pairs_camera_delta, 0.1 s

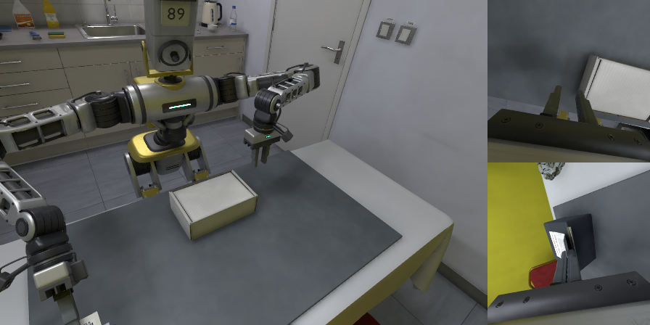R -309 306 483, 40 91 -13, -42 30 86, 0. L 51 -5 868, -8 80 59, -82 29 -50, 28. Base. Camera 1412, 8 -80 -59

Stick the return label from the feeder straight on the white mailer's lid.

R: position x=+0 y=-22 z=-12 rotation rx=+0.0 ry=-0.3 rz=+0.1 | L: position x=+0 y=+0 z=+0 | base forward=+0 left=+0 turn_left=+0.0
